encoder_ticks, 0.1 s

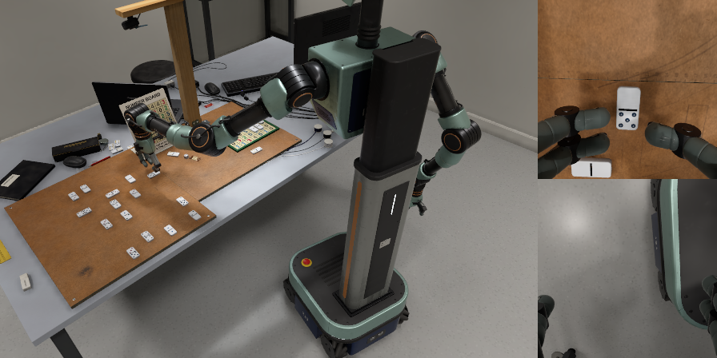R joints -46 10 78 14 -31 -89, 3 -309 447, 0 0 -100, 9 100 0, 126, tips 0 -75 146, 12 74 147, -12 74 147. L joints 27 49 56 42 -93 -10, 471 631 789, 0 0 -100, -97 -25 0, 27, tips 0 22 130, 12 -21 131, -12 -21 131. Torso joints 656. Base. Camera -887 825 1793, 68 -35 -64, -48 -88 -3
1522,2162,2930,2203,1690,1031,126,0,-75,146,12,74,147,-12,74,147,2353,2605,2688,2530,992,1932,27,0,22,130,12,-21,131,-12,-21,131,656,0,0,2048

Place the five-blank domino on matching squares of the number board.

1522,2162,2931,2203,1690,1031,126,0,-75,146,12,74,147,-12,74,147,2354,2600,2681,2525,999,1930,27,0,22,130,12,-21,130,-12,-21,130,656,0,0,2048
